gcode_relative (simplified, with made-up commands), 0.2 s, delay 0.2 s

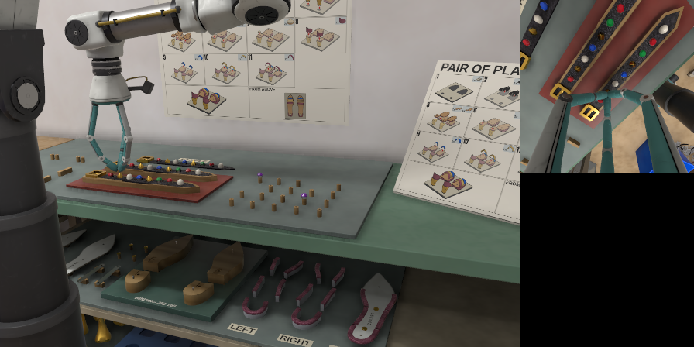R 394 122 58, 0 1 -100, -99 -17 0, 0, tips 0 -5 199, 6 3 199, -5 3 199. Base. Camera -457 -574 361, 88 37 -30, 38 -93 -3

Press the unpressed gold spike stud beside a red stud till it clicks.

G91 G1 X-0.7 Y-0.3 Z-11.4
